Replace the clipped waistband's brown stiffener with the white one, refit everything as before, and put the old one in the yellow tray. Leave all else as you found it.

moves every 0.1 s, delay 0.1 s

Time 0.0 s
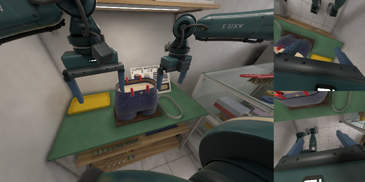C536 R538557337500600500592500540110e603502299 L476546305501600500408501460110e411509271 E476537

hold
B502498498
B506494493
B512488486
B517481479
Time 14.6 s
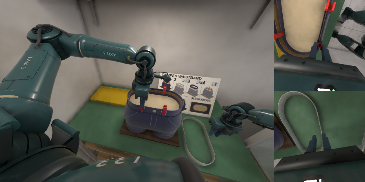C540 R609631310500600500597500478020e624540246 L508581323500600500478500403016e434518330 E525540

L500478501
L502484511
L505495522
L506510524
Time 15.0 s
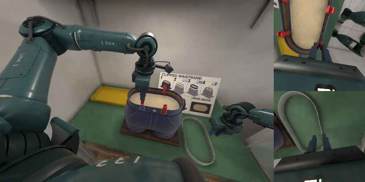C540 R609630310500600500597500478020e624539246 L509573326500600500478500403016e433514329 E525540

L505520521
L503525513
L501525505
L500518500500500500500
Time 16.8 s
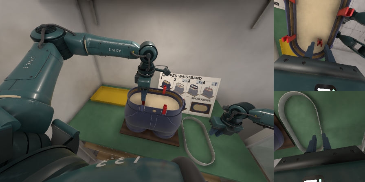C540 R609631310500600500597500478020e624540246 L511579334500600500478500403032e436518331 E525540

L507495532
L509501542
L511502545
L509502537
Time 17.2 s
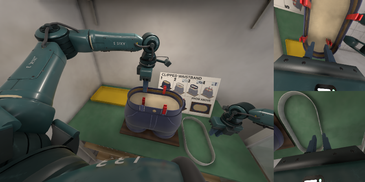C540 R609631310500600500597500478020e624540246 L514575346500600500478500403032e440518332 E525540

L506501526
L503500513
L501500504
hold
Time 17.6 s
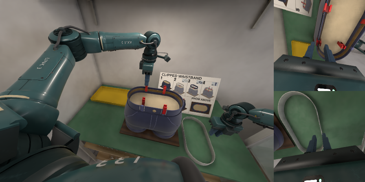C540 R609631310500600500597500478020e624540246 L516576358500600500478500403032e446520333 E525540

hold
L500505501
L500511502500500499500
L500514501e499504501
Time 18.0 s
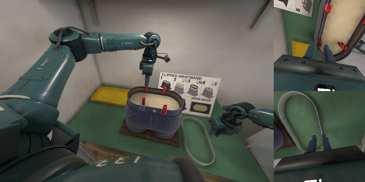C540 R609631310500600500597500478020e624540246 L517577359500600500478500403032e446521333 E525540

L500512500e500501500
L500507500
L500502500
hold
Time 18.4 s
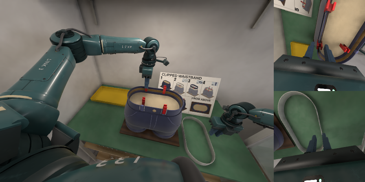C540 R609631310500600500597500478020e624540246 L516581359501600500478500403032e445522333 E525540

L500500500500500500468
hold
L500501500
hold
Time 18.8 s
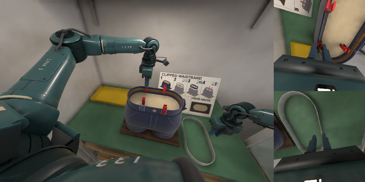C540 R609631310500600500597500478020e624540246 L516581359501600500478500403018e445522333 E525540

hold
hold
L500495501
L500488501
L500480500
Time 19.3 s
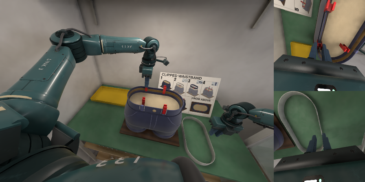C540 R609631310500600500597500478020e624540246 L516581359501600500478500403016e445522333 E525540

L500478498
L498485489
L495495479
L494509476
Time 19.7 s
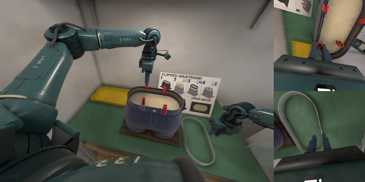C540 R609631310500600500597500478020e624540246 L516573356501600500478500403016e444518332 E525540

L495519479
L497525487
L500525495
L500519500
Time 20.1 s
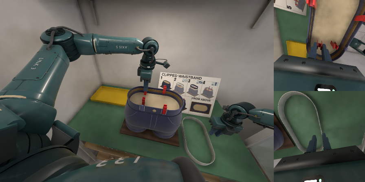C540 R609631310500600500597500478020e624540246 L514581348501600500478500403016e440520332 E525540

L500511500500500500516
L500505500
hold
hold
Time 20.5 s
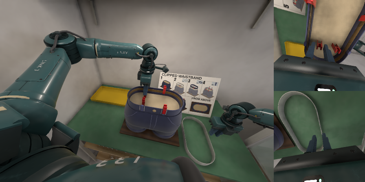C540 R609631310500600500597500478020e624540246 L514585348501600500478500403032e440523333 E525540

hold
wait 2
L500493500
L500485500
L501478500
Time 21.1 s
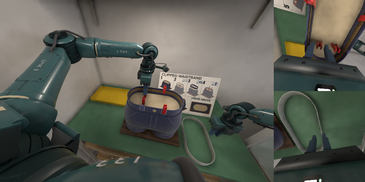C540 R609631310500600500597500478020e624540246 L514583348501600500478500403032e440522333 E525540

L504477501e504487497
L511483502
L519491503
L531497505
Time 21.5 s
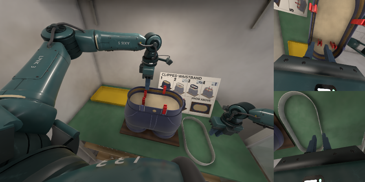C540 R609631310500600500597500478020e624540246 L517575349501600500478500403032e443518332 E525540

L540501507
L543502507
L541501507
L532501505
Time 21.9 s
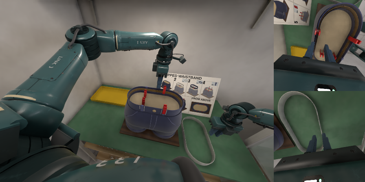C540 R609631310500600500597500478020e624540246 L534575352500600500478500403032e459519332 E525540

L521500504
L510500502
hold
hold
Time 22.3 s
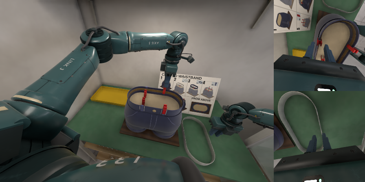C540 R609631310500600500597500478020e624540246 L542575353500600500478500403032e470520331 E525540

hold
hold
L500506500
L499511500
L499514500
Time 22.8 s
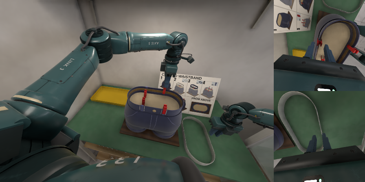C540 R609631310500600500597500478020e624540246 L542576353501600500478500403032e470521331 E525540

L500513500500500500468
L500508500
L500503500
hold
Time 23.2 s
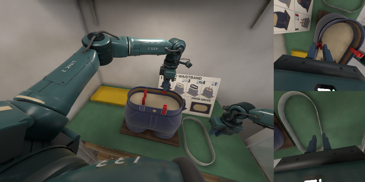C540 R609631310500600500597500478020e624540246 L542581353501600500478500403023e469523331 E525540

hold
hold
L500495501
L500488501
L500479500
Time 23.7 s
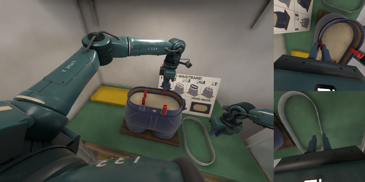C540 R609631310500600500597500478020e624540246 L542581353501600500478500403016e469523331 E525540

L500478498
L498485489
L495496479
L494509476e488496501
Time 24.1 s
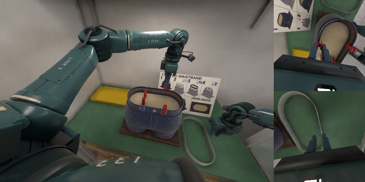C540 R609631310500600500597500478020e624540246 L541573351501600500477500403016e468519331 E525540

L495519479
L498525487
L499525496
L500519500
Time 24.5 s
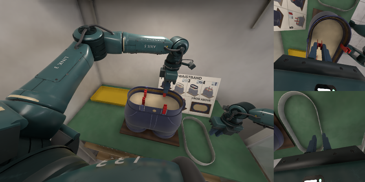C540 R609630310500600500597500478020e624540246 L539580343501600500477500403016e465519331 E525540

L500511500500500500516
L500505500
hold
hold
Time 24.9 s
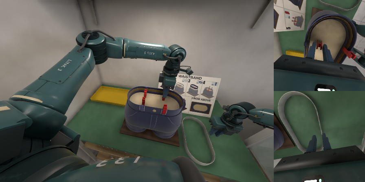C540 R609630310500600500597500478020e624539246 L539585342501600500478500403023e465522332 E525540

L500500500
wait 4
L500490500
L500481500
L499476497
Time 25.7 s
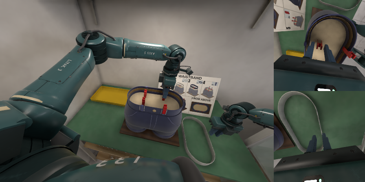C540 R609631310500600500597500478020e624539246 L539584342500600500478500403032e465522332 E525540

L498478493
L496485481
L493495468
L491500459
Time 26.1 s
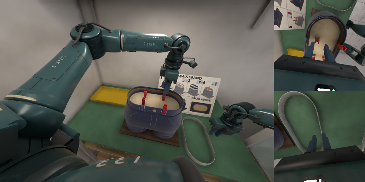C540 R609631310500600500597500478020e624540246 L538575338501600500478500403032e463517331 E525540

L490501455e490490498
L492501462e494490497
L494501474
L497501487
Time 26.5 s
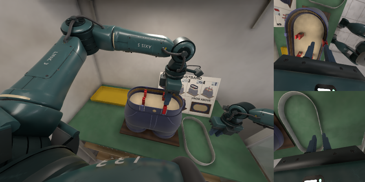C540 R609631310500600500597500478020e624540246 L534575321501600500477500403032e460513330 E525540

hold
hold
hold
L500505499
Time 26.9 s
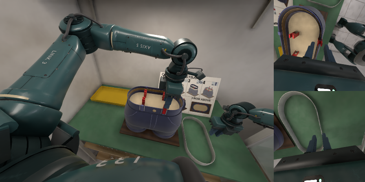C540 R609630310500600500597500478020e624539246 L534575317500600500478500403032e460513330 E525540

L500511498500499499500
L500513499
L500512500500500500500
L500508500
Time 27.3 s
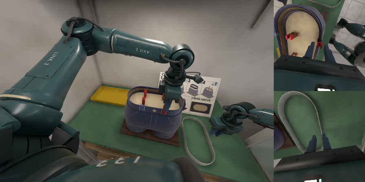C540 R609630310500600500597500478020e624539246 L534579317501600500478500402032e460514331 E525540

hold
hold
L500500500500500500468
hold
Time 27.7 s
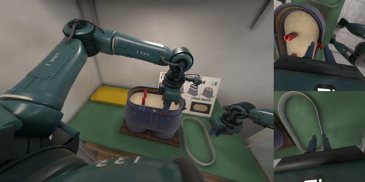C540 R609630310500600500597500478020e624539246 L534581317501600500478500402032e460515331 E525540

hold
hold
hold
hold
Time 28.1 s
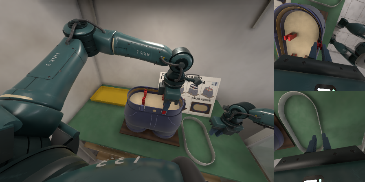C540 R609630310500600500597500478020e624539246 L534581317501600500478500402016e460515331 E525540

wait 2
L500495500
L500488500
L500480500
L500479501
L502485511
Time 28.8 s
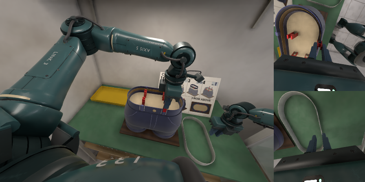C540 R609630310500600500597500478020e624539246 L534578317501600500478500402016e459513330 E525540

L504495522
L505509524
L505520521
L503525512
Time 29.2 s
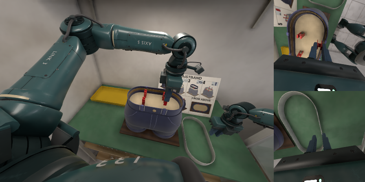C540 R609630310500600500597500478020e624539246 L535574324501600499478500402016e460514330 E525540

L501525504
L500519500
L500511500500500500516
hold
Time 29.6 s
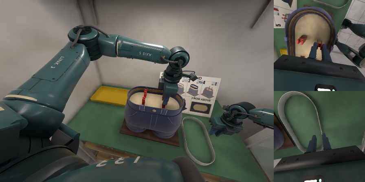C540 R609630310500600500597500478020e624539246 L536584327501600500478500402016e461519332 E525540

L500502500
hold
hold
hold
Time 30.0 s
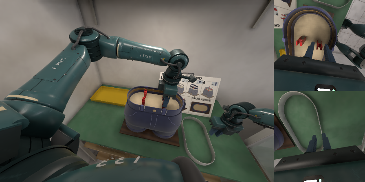C540 R609630310500600500597500478020e624539246 L536585327501600500478500402032e461520332 E525540

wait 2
L500491500
L499482500e498488497
L495481497
L488485493500500500488
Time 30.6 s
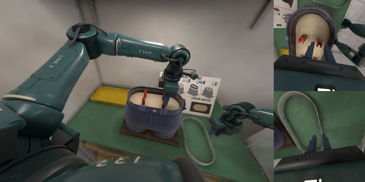C540 R609631310500600500597500478020e624540246 L536581327501600500478500402032e461518332 E525540

L477492487
L468497483
L470500484
L479500488500500500500
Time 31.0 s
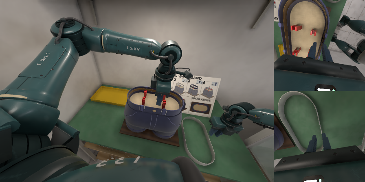C540 R609631310500600500597500478020e624540246 L527578322501600500478500402020e452515331 E525540

L490500494
hold
hold
L499508500
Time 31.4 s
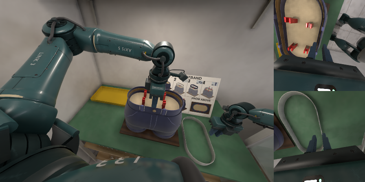C540 R609631310500600500597500478020e624540246 L521578319501600500478500402020e446515331 E525540

L499515500
L500518500
L500517500500500500480
L500511500
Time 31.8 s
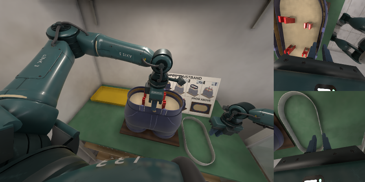C540 R609631310500600500597500478020e624540246 L521584319501600500478500402020e447517332 E525540

L500504500
L500501500
hold
hold
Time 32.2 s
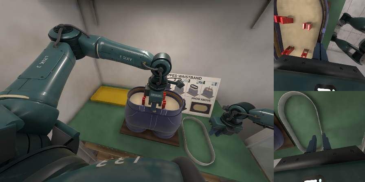C540 R609631310500600500597500478020e624540246 L521586319501600500478500402001e447518332 E525540

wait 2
L500492500
L500483500
L500472500e497486495
L498466501e496482493
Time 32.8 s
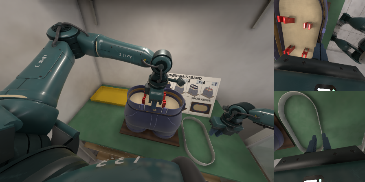C540 R609631310500600500597500478020e624540246 L521582319501600500478500402001e447517332 E525540

L491468502
L481476504
L467486506
L456495508
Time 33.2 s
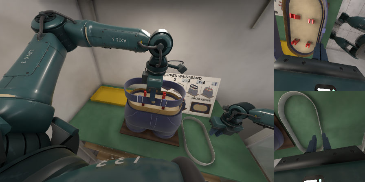C540 R609631310500600500597500478020e624540246 L516569320501600500478500402001e441511329 E525540

L449500510
L447501511
L447500510e449514480
L446500510e451515476
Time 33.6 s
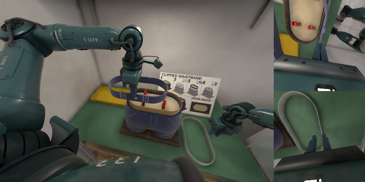C540 R609631310500600500597500478020e624540246 L496568324502600500478500402001e420516325 E525540

L446501510
L446502511499500501500
L446501510
L446501511
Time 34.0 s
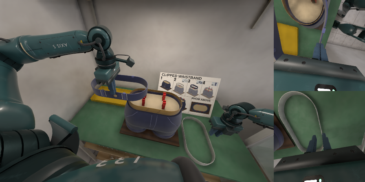C540 R609631310500600500597500478020e624540246 L472569329501600500478500402001e399525313 E525540

L447503511
L448507511
L451517510
L456528508
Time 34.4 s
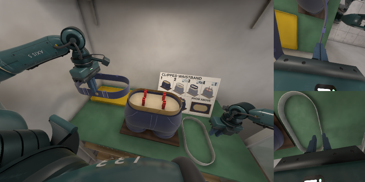C540 R609631310500600500597500478020e624540246 L449570333501600500478500402001e385537299 E525540

L467539506
L477546505e492517478
L487551503
L494553502
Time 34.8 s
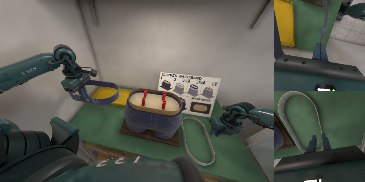C540 R609631310500600500597500478020e624540246 L435583336501600499478500402001e379545287 E525540

L496554500
L497554500
L497554501
R500502500 L497554501
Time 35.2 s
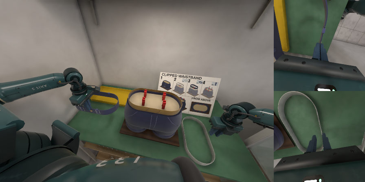C540 R609631310500600500597500478020e624540246 L432607337500600499478499402001e378546285 E525540

R503509499 L497552501
R506517498 L497549501
R507520498 L497538500
R506519498 L498525500
